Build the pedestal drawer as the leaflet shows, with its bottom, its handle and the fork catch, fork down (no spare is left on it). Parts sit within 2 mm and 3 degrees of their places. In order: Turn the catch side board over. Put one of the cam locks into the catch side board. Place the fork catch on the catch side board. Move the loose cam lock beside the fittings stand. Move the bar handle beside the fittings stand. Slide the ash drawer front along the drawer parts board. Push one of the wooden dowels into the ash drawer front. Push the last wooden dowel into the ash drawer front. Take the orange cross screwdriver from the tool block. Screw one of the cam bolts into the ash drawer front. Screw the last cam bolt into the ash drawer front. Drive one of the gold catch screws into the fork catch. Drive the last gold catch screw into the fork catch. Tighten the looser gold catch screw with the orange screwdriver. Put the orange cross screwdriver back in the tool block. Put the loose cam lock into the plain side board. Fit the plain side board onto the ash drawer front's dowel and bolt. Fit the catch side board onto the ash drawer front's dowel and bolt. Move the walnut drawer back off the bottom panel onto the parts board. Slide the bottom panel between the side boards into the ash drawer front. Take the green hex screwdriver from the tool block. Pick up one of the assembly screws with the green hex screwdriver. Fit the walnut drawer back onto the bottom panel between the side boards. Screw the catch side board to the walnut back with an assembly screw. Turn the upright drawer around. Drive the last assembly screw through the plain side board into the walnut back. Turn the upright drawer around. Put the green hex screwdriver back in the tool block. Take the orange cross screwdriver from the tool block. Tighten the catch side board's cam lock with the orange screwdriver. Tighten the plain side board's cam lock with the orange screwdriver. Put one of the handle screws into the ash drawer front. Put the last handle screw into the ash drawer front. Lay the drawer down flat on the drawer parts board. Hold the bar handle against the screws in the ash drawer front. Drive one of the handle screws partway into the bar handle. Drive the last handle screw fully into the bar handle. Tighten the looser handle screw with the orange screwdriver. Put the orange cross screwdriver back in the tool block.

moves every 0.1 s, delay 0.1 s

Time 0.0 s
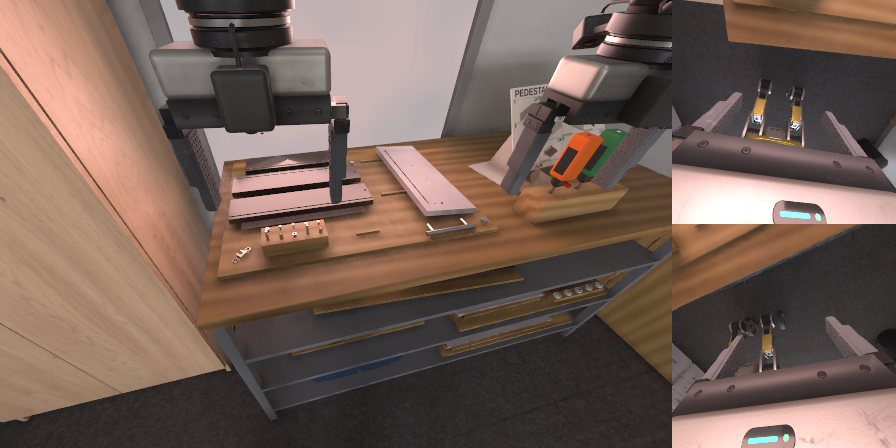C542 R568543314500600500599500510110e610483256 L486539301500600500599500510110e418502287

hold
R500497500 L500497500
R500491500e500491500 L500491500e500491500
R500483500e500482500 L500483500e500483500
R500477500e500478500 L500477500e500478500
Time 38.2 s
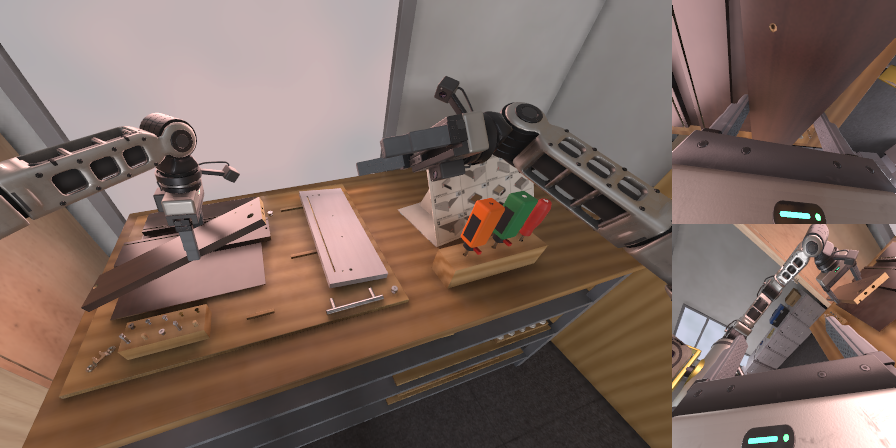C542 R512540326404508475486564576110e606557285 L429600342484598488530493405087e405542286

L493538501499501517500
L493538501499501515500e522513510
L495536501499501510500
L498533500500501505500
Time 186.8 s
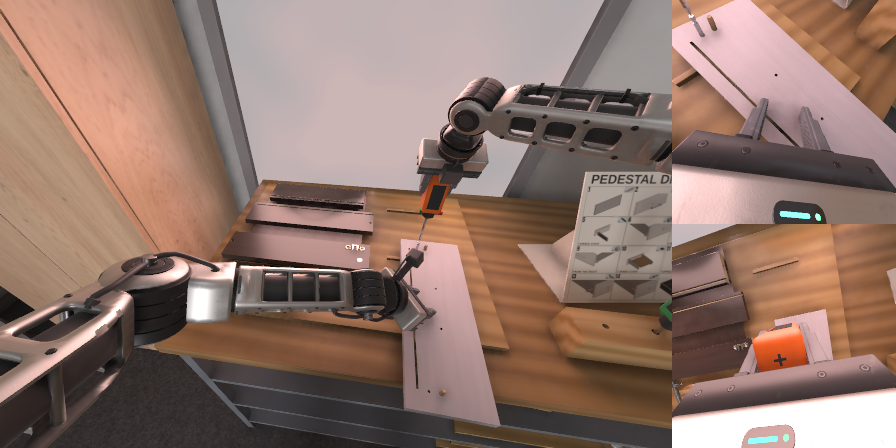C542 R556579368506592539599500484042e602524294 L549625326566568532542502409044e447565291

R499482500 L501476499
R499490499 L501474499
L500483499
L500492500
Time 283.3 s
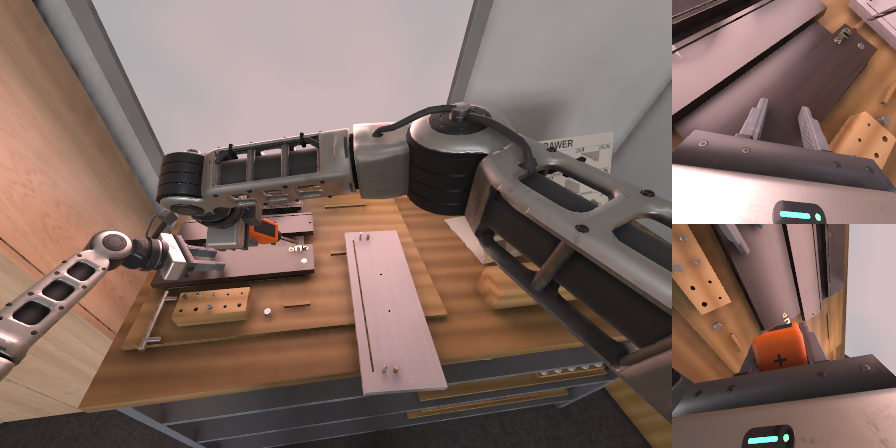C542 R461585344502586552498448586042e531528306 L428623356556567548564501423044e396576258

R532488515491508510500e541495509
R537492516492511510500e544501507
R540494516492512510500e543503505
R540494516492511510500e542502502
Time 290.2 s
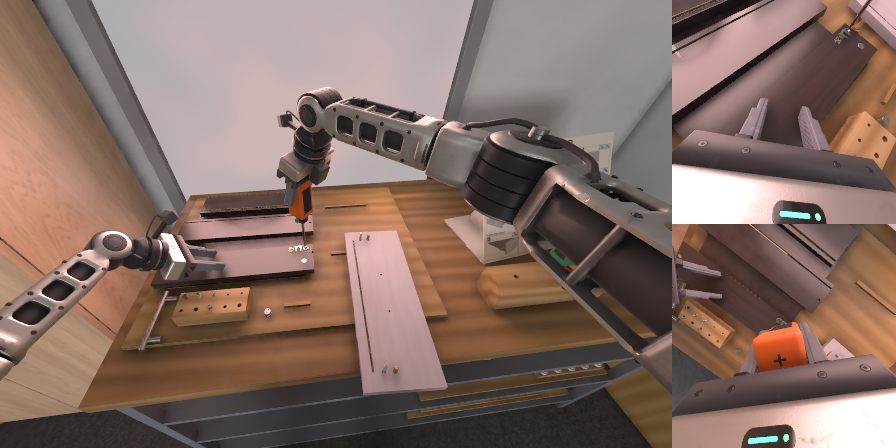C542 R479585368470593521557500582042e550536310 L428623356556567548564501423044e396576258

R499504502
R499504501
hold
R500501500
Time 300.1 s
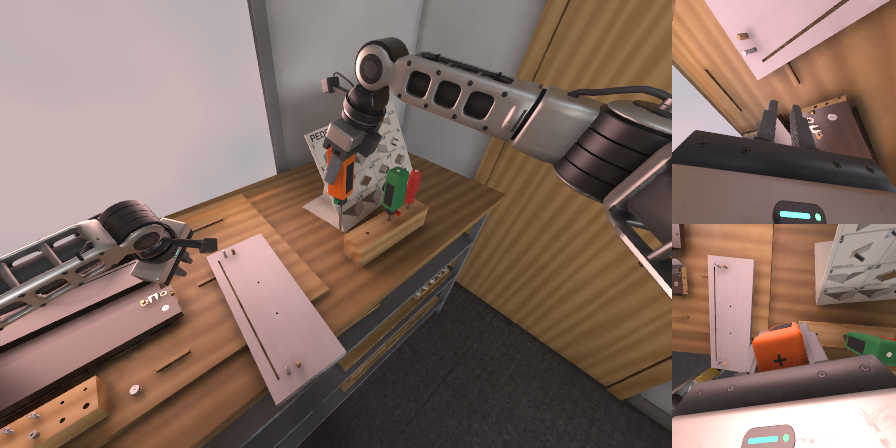C542 R502569365471593520557500582042e573529308 L417612339479590539480535409019e387561259

L495500494501509516500
L494500494500509516500
L495500493500508516500
L496500493501508515500
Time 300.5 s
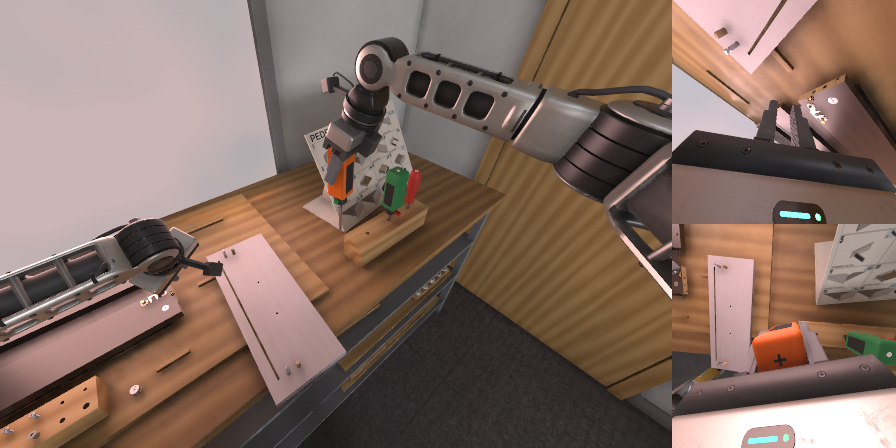C542 R502569365471593520557500582042e573529308 L415612337463582544460529413019e387561259

L496499494501509515500
L495499494501508516500
L495499494501508516500
L496500494501509516500
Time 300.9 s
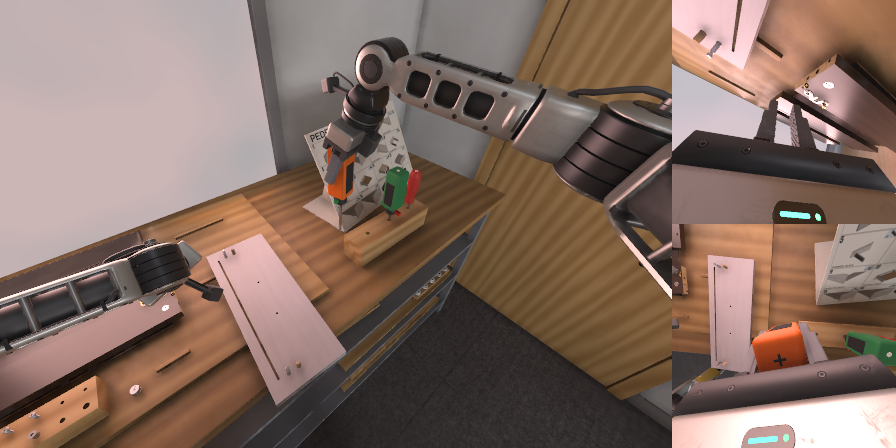C542 R502569365471593520557500582042e573529308 L413612334450569552441517421019e387562258

L496499494501508516500
L497500494501508515500
L497503495500507512500
L497507497500505509500
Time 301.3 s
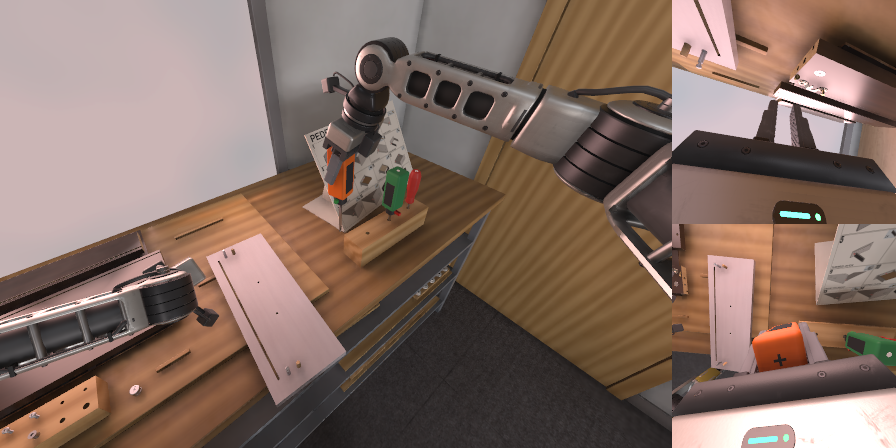C542 R502569365471593520557500582042e573529308 L412612331443557559430503429019e387563257

L498511499
L500514500500501502500
L500511500
L499507500
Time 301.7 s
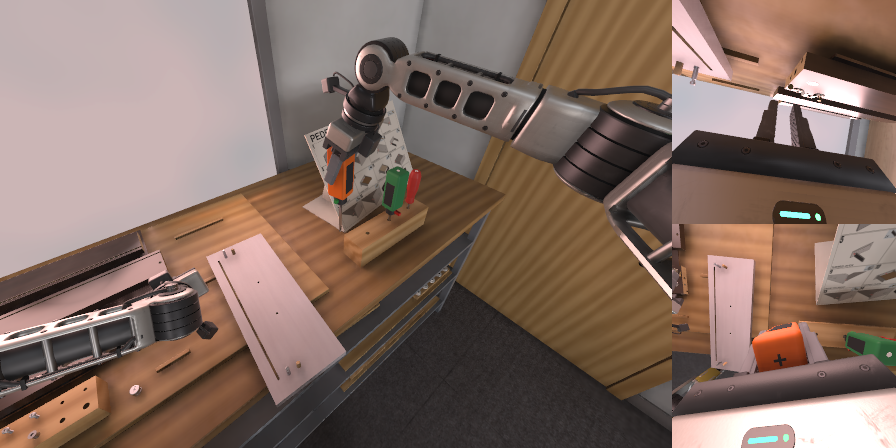C542 R502569365471593520557500582042e573529308 L411617331441554560428499431019e388564257

L500504500
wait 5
L499499500
hold
hold
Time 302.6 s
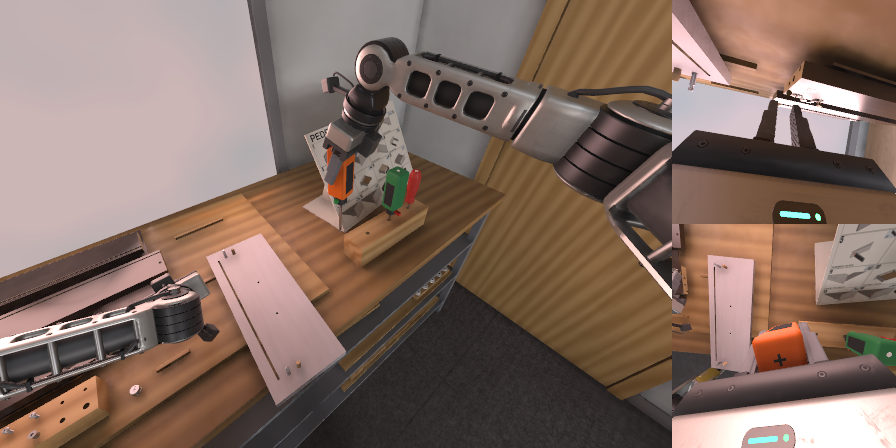C542 R502569365471593520557500582042e573529308 L411618331441554560428499431019e388565257

hold
L499501500500499500500
L499502500
L499505500501499500500
L499507500501498499500
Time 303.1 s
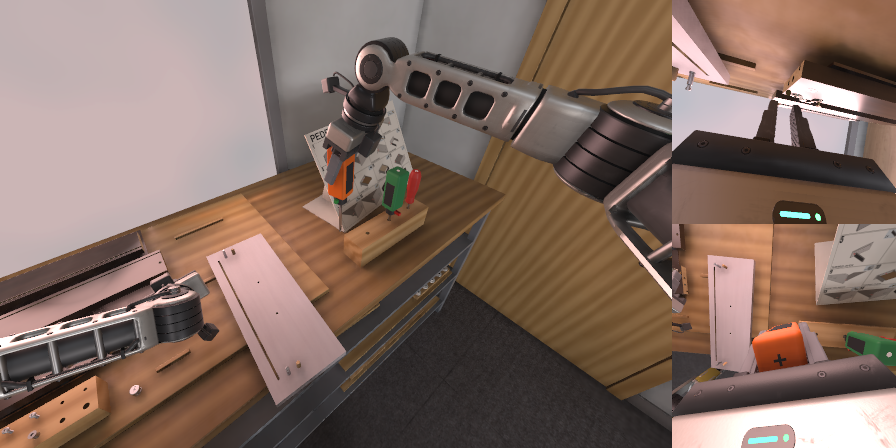C542 R502569365471593520557500582042e573529308 L410618331441554560429500430019e388566257

L498507500
L498506500500499500500e501499503
L498505500
L499503501500499500500
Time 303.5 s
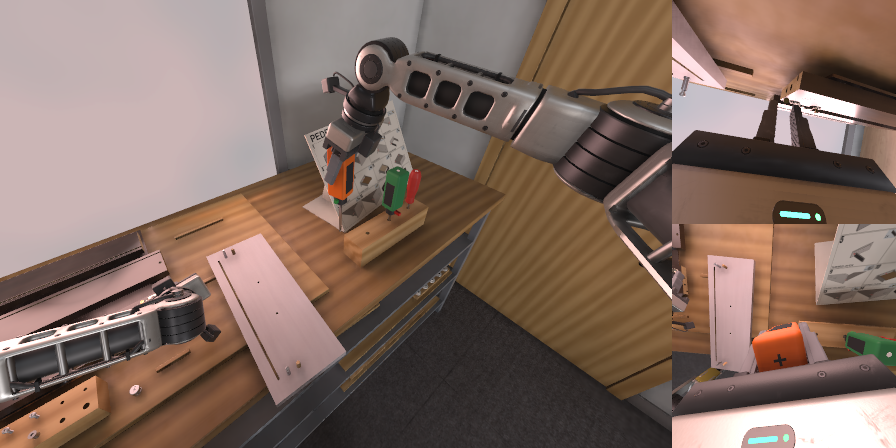C542 R502569365471593521557500582042e573529308 L410621331440554559430501429019e389566258

L500502500
L500501500
hold
hold
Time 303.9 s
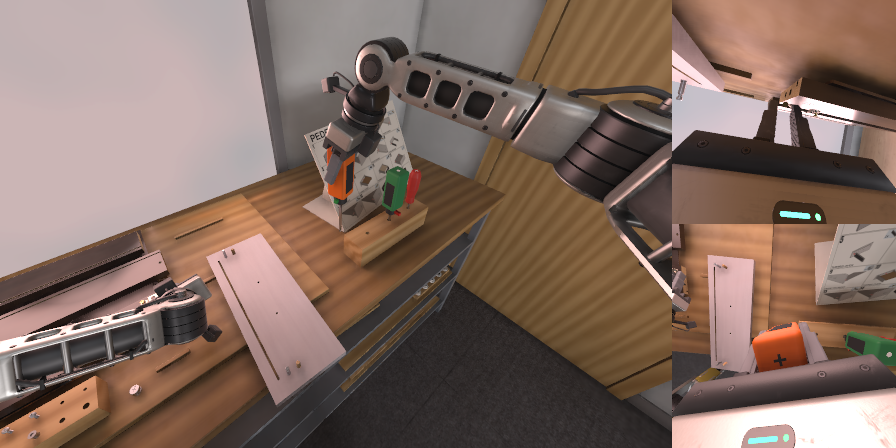C542 R502569365471593521557500582042e573529308 L409622331440554559431501428019e389566258

hold
L500500500500500500481
hold
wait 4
L500498499
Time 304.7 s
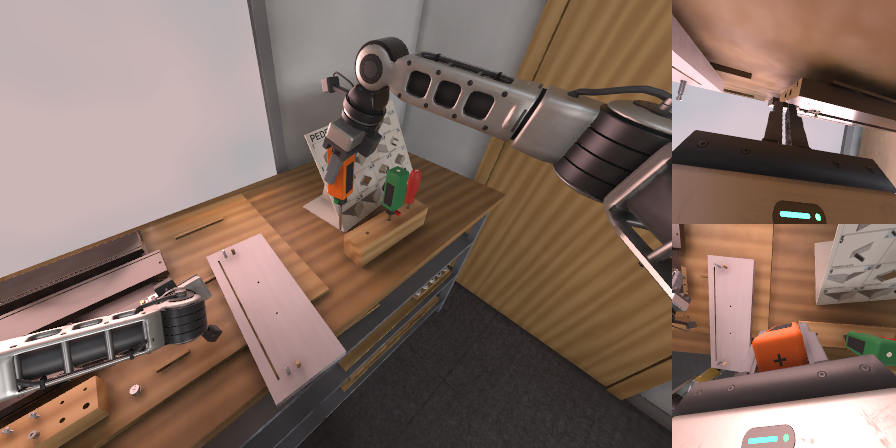C542 R502569365471593521557500582042e573529308 L409622331439554558431501428006e390566258

L500496499
L500492500
L500489500
L500487500
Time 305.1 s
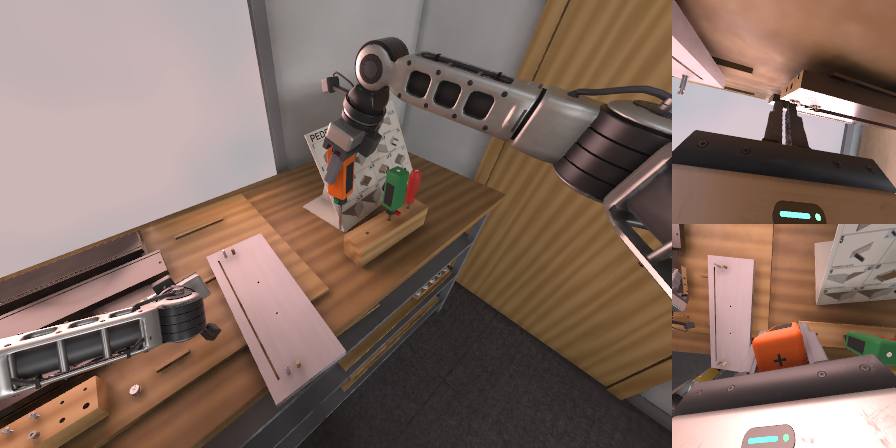C542 R502569365471593520557500582042e573529308 L410620331440554559431501428006e389566258

L499488500
L500491500
L500494500
L500497500
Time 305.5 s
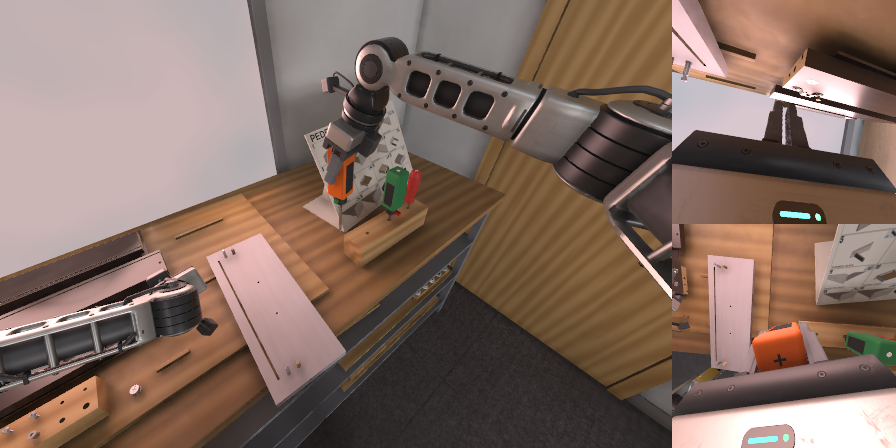C542 R502569365471593520557500582042e573529308 L409615331440554558431501428006e388563258

L500499500
hold
hold
L501497500502502499500
L501492501504505498500
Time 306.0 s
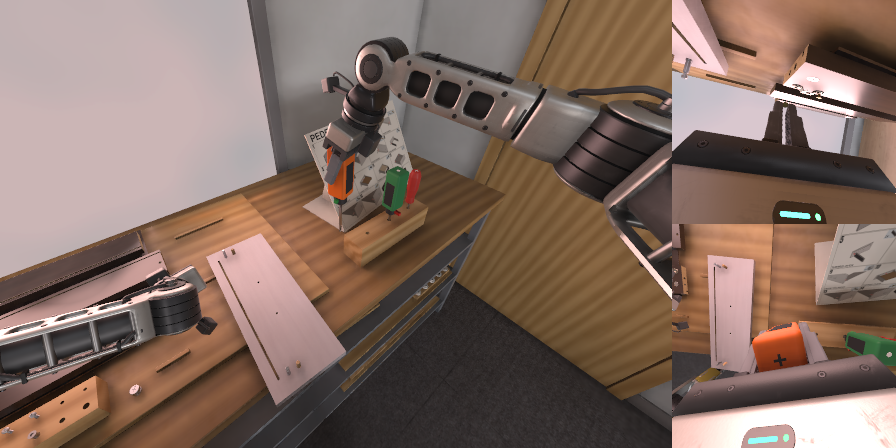C542 R502569365471593520557500582042e573529308 L410615331440554559430501428006e388563258

L501487502506509497500
L502482503509512496500
L503479503511513495500
L504478503511514495500
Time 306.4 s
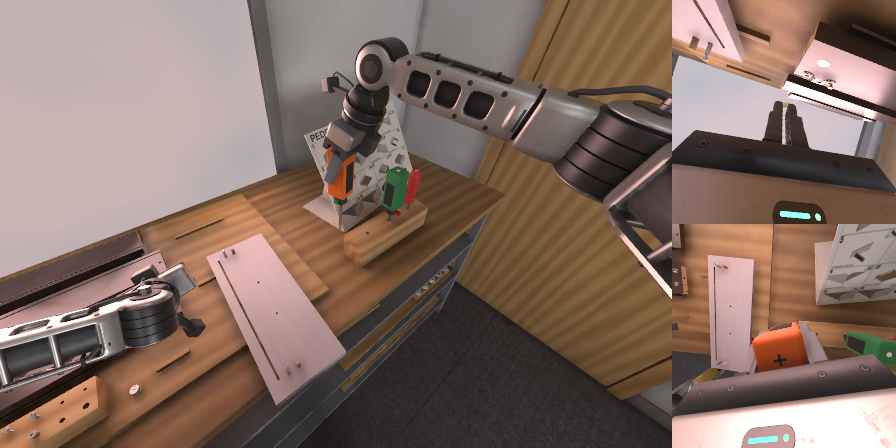C542 R502569365471593520557500582042e573529308 L410608332452549573421512440006e383559252

L504478503511514495500
L503478502510514495500
L504477501508516495500
L504477501507517496500
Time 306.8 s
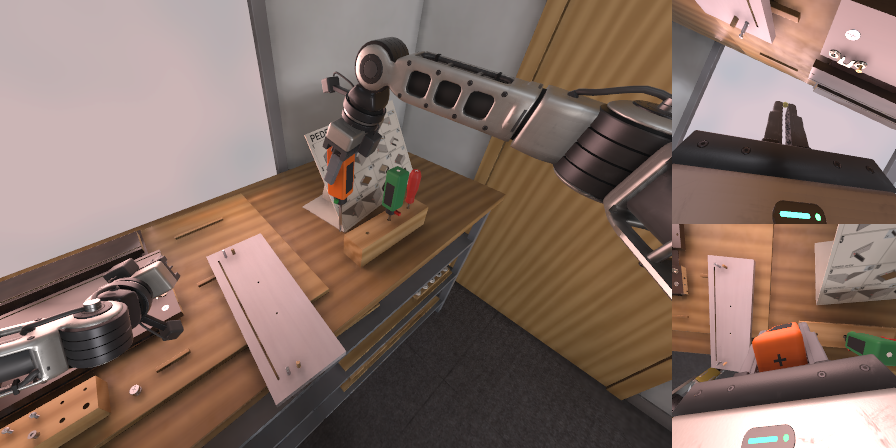C542 R502569365471593520557500582042e573529308 L412599334473540588412526461006e377552242

L504476502506517497500
L505476502506517497500
L505476501505518498500
L505477500504518498500
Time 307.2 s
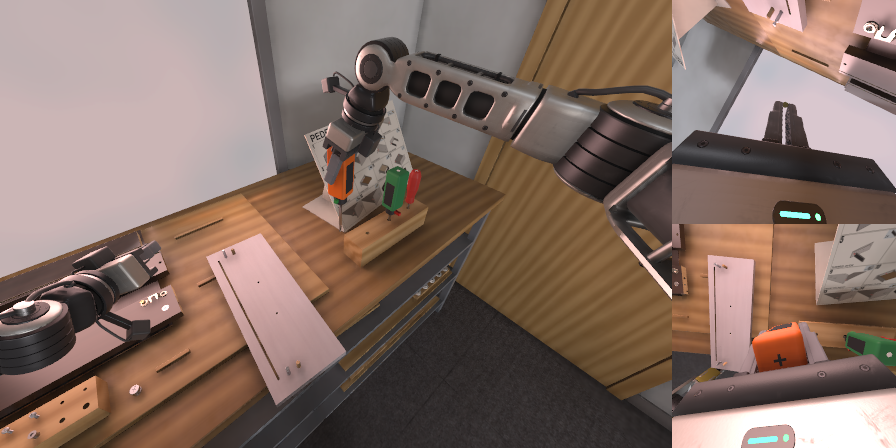C542 R502569365471593520557500582042e573529308 L414588334499532595407533488006e373543232

L504477500503518499500
L505478499501518500500
L504478498499518501500
L505478498499518501500
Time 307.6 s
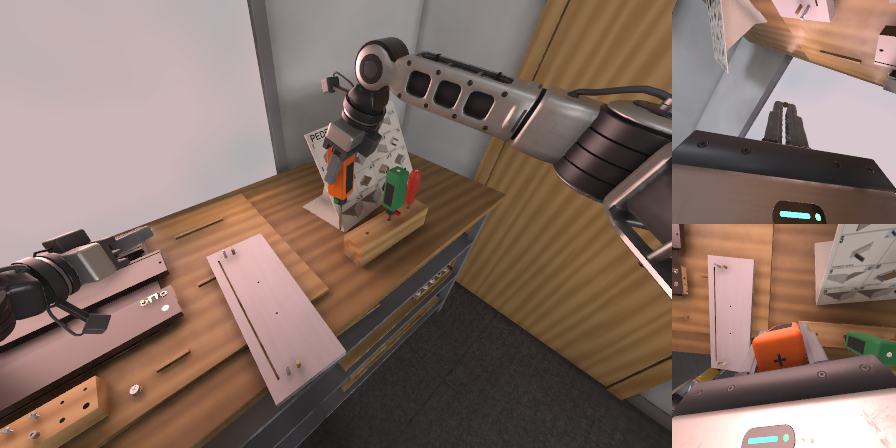C542 R502569365471593520557500582042e573529308 L416577334528530591407534517006e372534223

L505480499500515500500
L503486499499512501500
L502489499498510502500
L502488499497510503500
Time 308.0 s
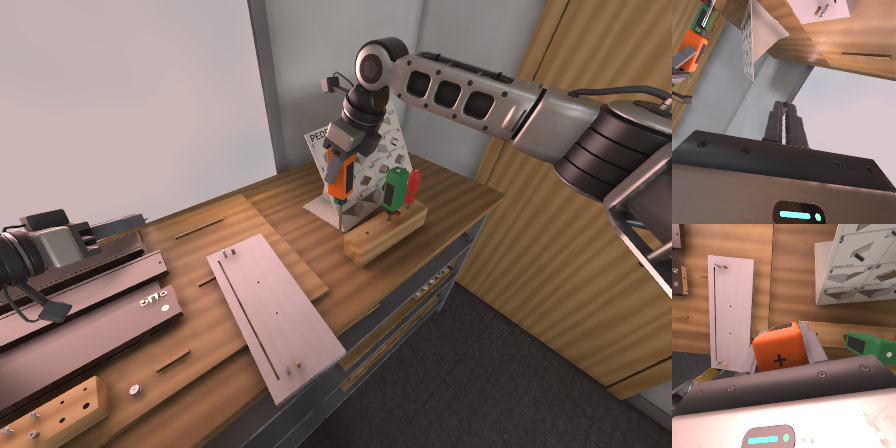C542 R502569365471593521557500582042e573529308 L417571333544531584412533533006e372533221

L501487500496513504500
L499488503495515505500
L495493507494516506500
L492499509493515507500
